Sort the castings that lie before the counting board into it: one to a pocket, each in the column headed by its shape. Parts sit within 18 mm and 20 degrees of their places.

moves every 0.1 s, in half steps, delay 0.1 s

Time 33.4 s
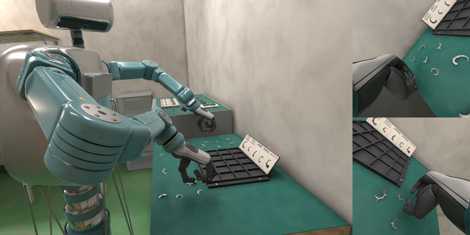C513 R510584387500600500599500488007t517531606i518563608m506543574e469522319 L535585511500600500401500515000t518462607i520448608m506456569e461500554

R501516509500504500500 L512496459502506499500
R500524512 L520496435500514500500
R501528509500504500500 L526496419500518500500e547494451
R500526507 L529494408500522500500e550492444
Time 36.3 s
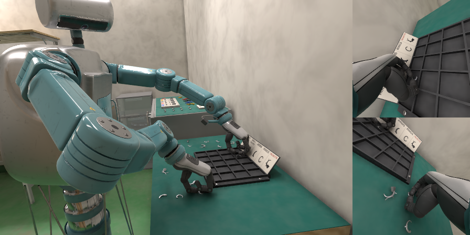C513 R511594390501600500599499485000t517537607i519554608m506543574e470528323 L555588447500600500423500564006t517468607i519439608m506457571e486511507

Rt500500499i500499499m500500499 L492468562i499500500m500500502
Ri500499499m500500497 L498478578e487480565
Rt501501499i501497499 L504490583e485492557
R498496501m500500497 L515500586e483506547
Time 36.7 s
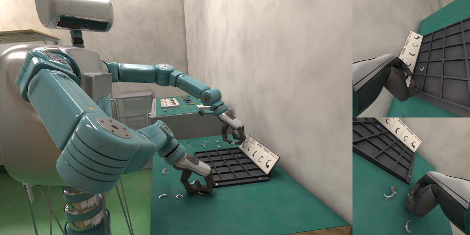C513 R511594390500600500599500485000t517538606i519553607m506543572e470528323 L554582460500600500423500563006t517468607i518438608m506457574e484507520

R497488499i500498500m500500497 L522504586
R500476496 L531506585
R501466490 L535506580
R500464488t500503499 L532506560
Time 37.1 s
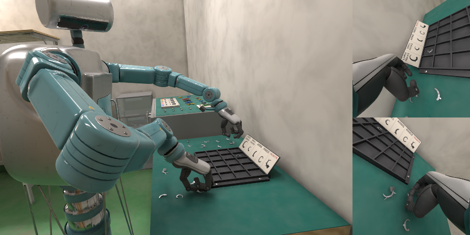C513 R510591389500600500599500486000t518537606i519552608m506543569e469526322 L559583478500600500423500563006t517468607i518438608m506457574e481512525

R498468489e500476488 L523506540
R498482494 L513502520
hold
R500500500
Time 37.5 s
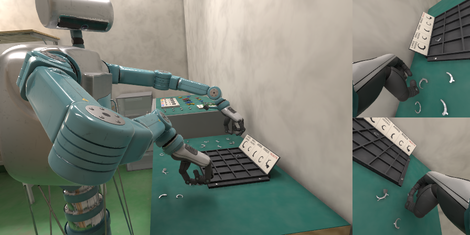C513 R510585387500600500599500485000t517538606i519552608m506543569e469523320 L563584486500600500423500564006t517468607i518438608m506457574e481515524

hold
hold
R504498521501498502500 L498510497
R509496547501496502500 L496520493
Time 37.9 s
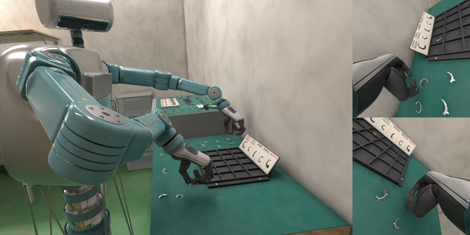C513 R510585388500600500599500485000t517539606i519552608m506543569e470523321 L563584486500600500423500564006t517468607i518438608m506457574e481515523

R515494576500492500500 L493530493
R517494593499488498500 L494532494
R519494604500486500500t501501499i501497498e557520582 L495530496
R520496606500486500500e552514585 L499526498
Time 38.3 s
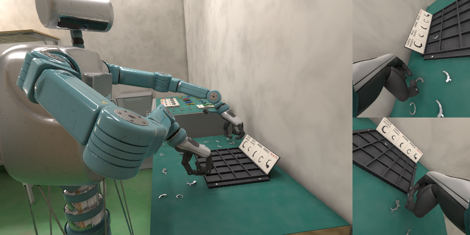C513 R513584404500600500600500492000t517539606i519552608m506543569e481528336 L562590484500600500423500563006t517468607i518438608m506457574e481518522

R519498604500486500500e545512588 L499522498
R519502604502486499500e536512586 L500516500
R520510601502486499500e529512586 L500510500
R518516595500486500500e521512581 L500506500
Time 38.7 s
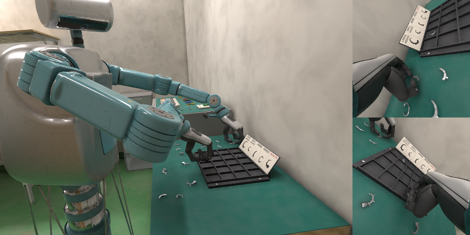C513 R517584426500600500600500502000t518538606i520552608m506543569e489531355 L562594484500600500423500564006t517468607i518438608m506457574e481521520

R513518572500490500500e512510563 L500504500
R509516547502492499500
R505510523
Li500499500
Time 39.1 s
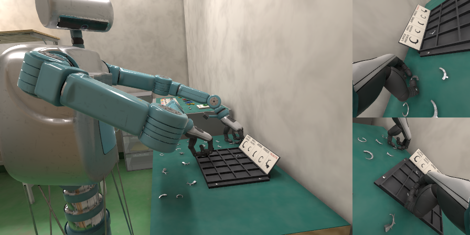C513 R520588440499600500600501509000t518538606i520552608m506543569e490533365 L562594484500600500423500563005t517468607i518439608m506457574e481521520

hold
hold
R499510498t500501500i500499499 Lt500495500i500504501
R499518498t500500501i500499500
R500514500t500499500i500501500 Li500505500
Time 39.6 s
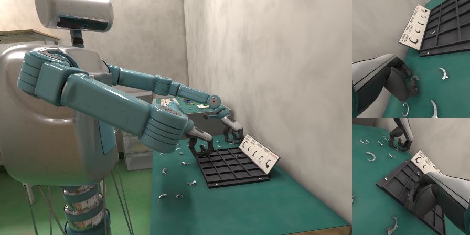C513 R519589440500600500600500510000t518538606i519552608m506543569e490534364 L562594484500600500423500563002t517465607i518440608m506457574e481521520

Rt500498500i500502500 Li500505500
Rt500497500i500503500 Li500505500
R498496501t500494502i499508500m500500502 Lt500499500i500505500
R492484510500496500500t500495500i499508500m500500503 Lt500498500i500504500
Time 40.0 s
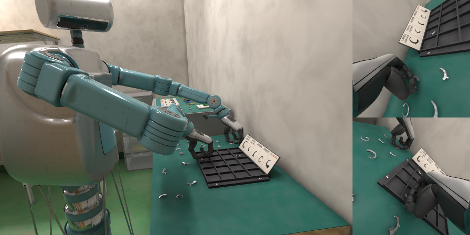C513 R519590440500600500600500510000t518536606i519555608m506543569e490534365 L562594484500600500423500563000t517463606i519445608m506457574e481521520

R485470524500490500500t500498500m500500504 Lt500496500
R470466546500480500500i499502500m500500503 Lt500499499i500501499
R456470564500474500500m500500502e513488542 Lt501497497i501503497m500500497
R444480576500470500500e509492554 L498504501i501504497
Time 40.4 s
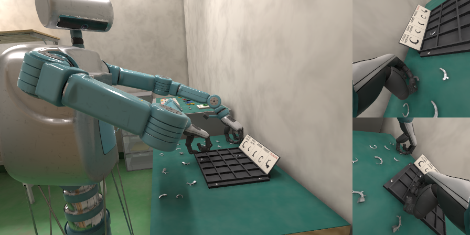C513 R515585447500600500598500519005t518533607i518562608m506543573e492532370 L562594484500600500423500563000t517462607i519446608m506457574e481521520

R440490581500468500500e503496560 Li501505498m500500497
R440496581500468500500e500500562 L498498501m500500497
R441498583500468500500 L498496501m500500497
R441500583500468500500 L501488502
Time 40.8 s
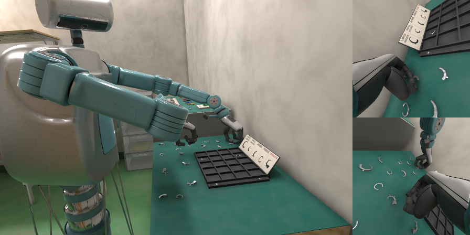C513 R502582464500600500591500541005t518533607i518562608m506543573e492532383 L562594484500600500423500564000t518462606i519447608m506456569e481521520

R440502584500468500500m500500501 L501482502t500496498m500500497
R439502582500468500500e476518563 L504478502
R441504583501468502500e465534560 L505478504m500500497
R444504579501470502500e461532558 L505478504
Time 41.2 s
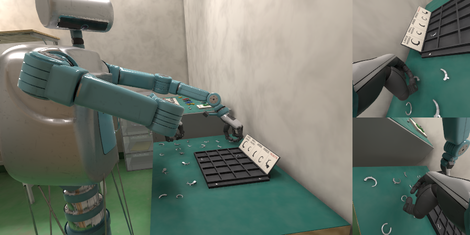C513 R490583481500600499579500561005t518533607i518562608m506543574e487535396 L562590485500600500423500564000t518462606i519447608m507456566e481518522

R446506575502472499500 L503480505m500499497
R459504558502478499500 L503480505
R473504539500484500500 L503484505
R488500518 L504490502
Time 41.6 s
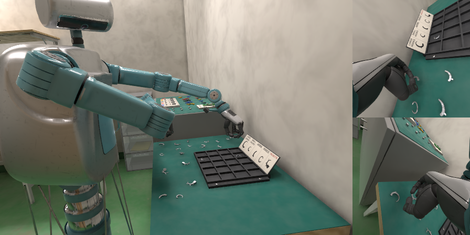C513 R480584495500600499567501575005t518533607i518562608m506543574e481537406 L563586486500600500423500563000t518462606i519447608m507455563e481516523

R496500505
hold
hold
R498512504502502499500e488518500 L490498485
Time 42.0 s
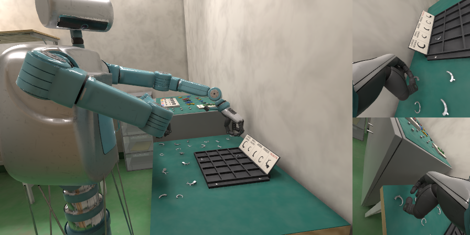C513 R479584497500600499565501576005t518533607i518562608m506543574e481537407 L563585486500600500423500564000t518462606i519447608m507455563e481516523

R493524507500504500500e476532503 L480496465e502480511
R491534508500504500500e473532506 L469494444e504470509
R493536507e473530503 L461492428
R497534502500502500500e477528498 L455496419
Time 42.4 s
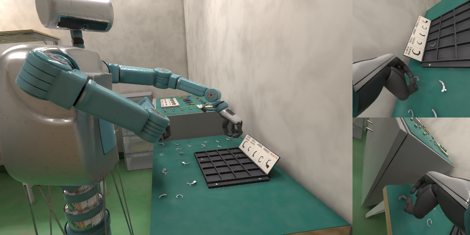C513 R477590498500600500567500575005t518533607i518562608m506543574e476543408 L557584475500600500423500563000t518462606i519447608m507455563e481510524

R500526500e482522497 L455500419
R500518500 L456510421
R500510500 L460516426
L469520444
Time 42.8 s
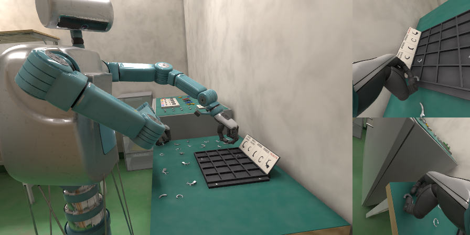C513 R477594498500600500567500574005t518533607i518561608m506543574e473546408 L548586459500600500423500564000t518462606i519447608m507455563e484506520

L481516463
L491510482
hold
hold
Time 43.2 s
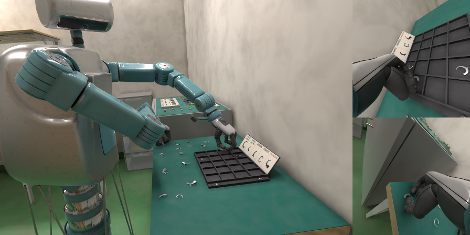C513 R477594498500600500567500574005t518533607i518562608m506543574e473546408 L546588454500600500423500564000t518462606i519447608m507455563e485507517

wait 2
Rt499503500i500497500 L500510500t500497499i501503498
Rt500505500i501495500 L498518501t500499500i500501500
Lt500501500i500499500
Ri500495500 Lt500502500
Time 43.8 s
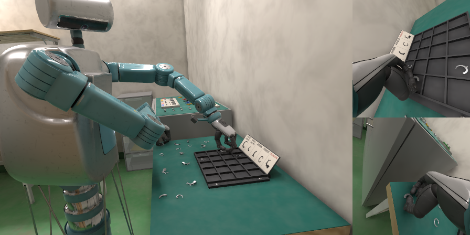C513 R477594498500600500567500574000t518536607i518558608m506543574e473546408 L546590454500600500423500563000t518462606i519447608m507455563e485508517

Ri500495500 Lt500503500i500498500
Rt500501500i501495500 L501496502t500506502i499492500m500501504
Rt500502500i501496500 L498484511500504500500t500507500i499490500m500500506
Rt500499499i499500500 L495470525500510500500t500504500i499492500m500500506
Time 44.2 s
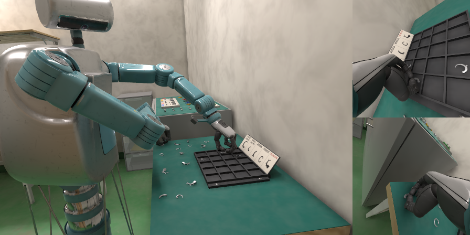C513 R477594498500600500567500574000t518538607i519553608m506543574e473546408 L546590454500600500423500564003t518467607i519442608m507456565e484507518

Rt500502498i500498499m500500499 L489464550500520500500i499496500m500500506
Rt500504497i500497497m500500497 L482470571500528500500t500501500m500501505
Rt500503498i501497498 L479480585500534500500m500500504
Rt500504498i501496498m500500497 L477492591500536500500
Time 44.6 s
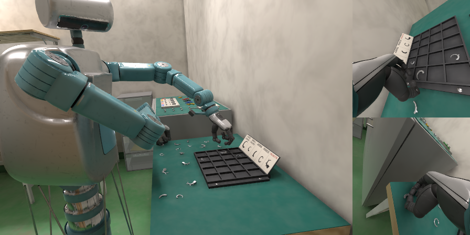C513 R477594498500600500567500574000t518538606i519553607m507543572e473546408 L543583466500600500434500575009t518470606i518436608m507457573e479506531

R500496500m500500497 L476500592500536500500e461524561
R500488500m500500497 L476502592501534502500
R503474498m500500497 L478504588500534500500
R507464493t500502499i500498499m500500497 L480508584500532500500
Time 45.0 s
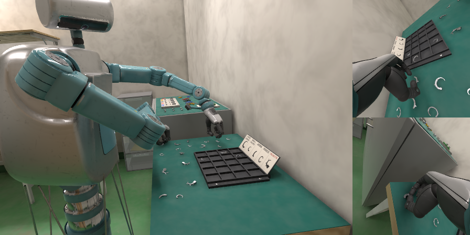C513 R477593498500600500567500574000t518538606i519553608m507543569e474546407 L538582485500600500454500589010t518470606i518436608m507456574e470511543

R509464492 L485508565500526500500
R507470493m500501499 L489504543501518502500
R505482497m500501501 L494502520
R502492499
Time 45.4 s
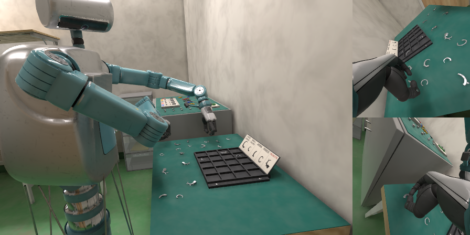C513 R479586497500600500567500574000t518538606i519553608m507544566e476544406 L535584497500600500470500595010t518470606i518436608m507456574e467514545

hold
hold
hold
R515498486500502500500 L497508499
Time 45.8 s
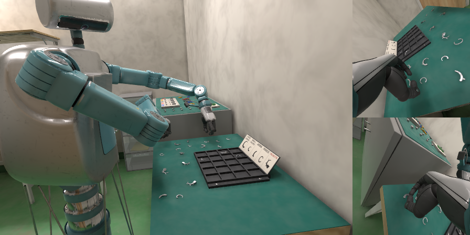C513 R479585497500600500567501574000t518538606i519553608m507544567e476544407 L535584497500600500470500595010t518470606i518436608m507456574e467514545

R530498469500504500500 L493518497
R550496449500506500500 L491526497
R564494437500508500500e538482437 L491528497
R570496431500510500500e546470430 L494526499
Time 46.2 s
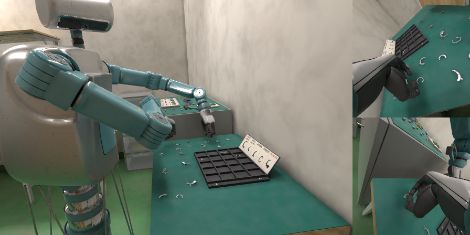C513 R488584487500600500570500571000t518538606i519553608m507544567e482543397 L533588496500600500470500595010t518470606i518436608m507456574e467516545

R572496430500510500500e537476431 L497524499
R569498430500510500500e523488433 L499520498
R569500430500512500500e514490434 L500516500
R569502430500512500500e511490436 L500512500
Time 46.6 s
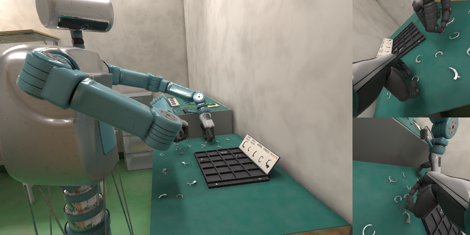C513 R503584473500600500576500566000t518538606i519553608m507544567e487539383 L533593496500600500470500595010t518470606i518436608m507456574e467518544

R571506428498510501500 L500512500
R570510431498510501500
R566514436500510500500e495506451 L500504500
R550518451500508500500
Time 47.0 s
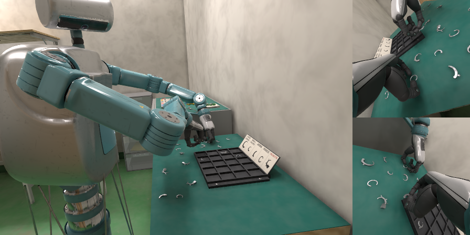C513 R518586458499600500580501560000t518538606i519553608m507544567e488538371 L533594496500600500470500595009t518470606i518436607m507456574e467519544

R532518468499506498500
R515510486
R506504494
hold
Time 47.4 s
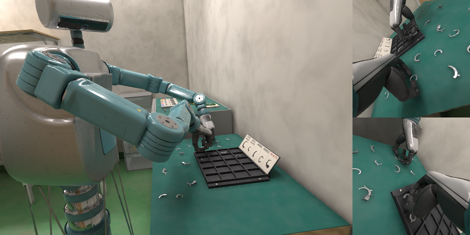C513 R522588454500600500582500558000t518538606i519553608m507544567e487539368 L533594496500600500470500595009t518470606i518436607m507456574e467519544

hold
Lt499500500i499499501
hold
hold
R499500503
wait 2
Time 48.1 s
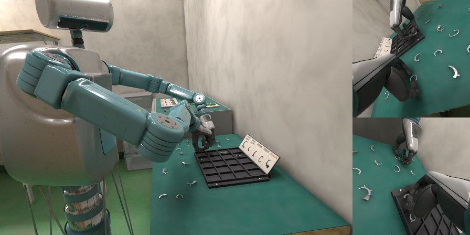C513 R522588454500600499582500558000t518538606i519553608m507544567e487539368 L533594496500600500470500595009t517470606i518436608m507456574e467519544

Li499499502
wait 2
R500510500t500501500i500499500 Lt501495500i501505500
R500516500t499500500i500499500
R500512500501500502500t500499500i500501500 Li501505500
R500504500t500498500i500502500 Lt500498500i500505500
